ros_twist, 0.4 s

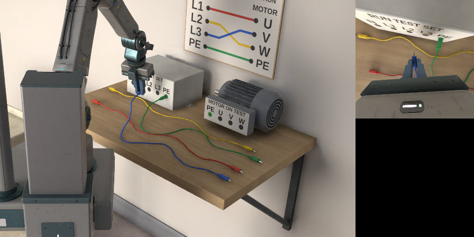R 549 -217 78, 24 -13 -96, -50 -87 -1, 11. Base. Camera -1280 -162 863, 89 -10 -44, -8 -100 5

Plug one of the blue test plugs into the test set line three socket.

twist: {linear: {x: 0.033, y: -0.076, z: -0.048}, angular: {x: -0.01, y: 0.00, z: -0.60}}
gripper: {position: 0.000}
cmd_vel: {linear: {x: 0.000, y: 0.000}, angular: {z: 0.000}}
